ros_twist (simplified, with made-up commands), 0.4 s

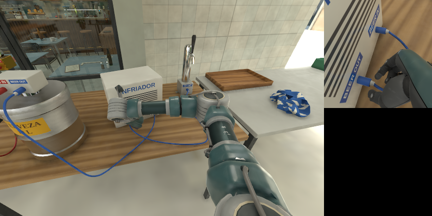R 607 -314 58, 63 6 -77, -29 -90 -31, 12, tips 15 28 124, 15 66 125, 7 43 73, -10 40 62, -21 40 58. Base. Head -44 36. Camera 116 -65 522, 58 -56 -59, -70 -72 0

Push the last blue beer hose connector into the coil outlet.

twist: {linear: {x: -0.003, y: -0.004, z: 0.011}, angular: {x: 0.00, y: 0.00, z: 0.00}}
gripper: {position: 0.014}
thumb: {thumb_x: 0.000, thumb_y: 0.003, thumb_z: 0.000}
index: {index_x: 0.001, index_y: -0.005, index_z: 0.000}
middle: {middle_x: 0.000, middle_y: 0.000, middle_z: 0.000}
ring: {ring_x: 0.000, ring_y: -0.001, ring_z: 0.008}
little: {little_x: 0.000, little_y: 0.000, little_z: 0.000}
cmd_vel: {linear: {x: 0.000, y: 0.000}, angular: {z: 0.000}}
head: {pan: 0.00, tilt: 0.00}
